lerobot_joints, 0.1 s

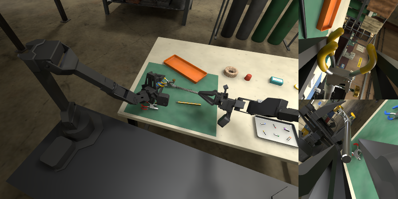R joints 42 19 114 121 53 72, 352 -18 140, 8 99 -10, 83 -12 -54, 25. L joints 62 2 136 -122 51 62, 375 165 133, 92 -33 -20, 23 6 97, 46. Camera -137 29 639, 58 24 -78, 38 -93 0
{"right_j1.pos": 42.1, "right_j2.pos": 18.5, "right_j3.pos": 113.9, "right_j4.pos": 120.9, "right_j5.pos": 53.0, "right_j6.pos": 72.4, "right_grip.pos": 38, "left_j1.pos": 61.9, "left_j2.pos": 1.8, "left_j3.pos": 136.3, "left_j4.pos": -122.0, "left_j5.pos": 50.8, "left_j6.pos": 62.2, "left_grip.pos": 70}

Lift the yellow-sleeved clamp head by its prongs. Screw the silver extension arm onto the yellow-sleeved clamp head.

{"right_j1.pos": 42.1, "right_j2.pos": 18.5, "right_j3.pos": 113.9, "right_j4.pos": 121.2, "right_j5.pos": 53.0, "right_j6.pos": 48.3, "right_grip.pos": 38, "left_j1.pos": 61.9, "left_j2.pos": 1.8, "left_j3.pos": 136.3, "left_j4.pos": -122.0, "left_j5.pos": 50.8, "left_j6.pos": 62.2, "left_grip.pos": 55}
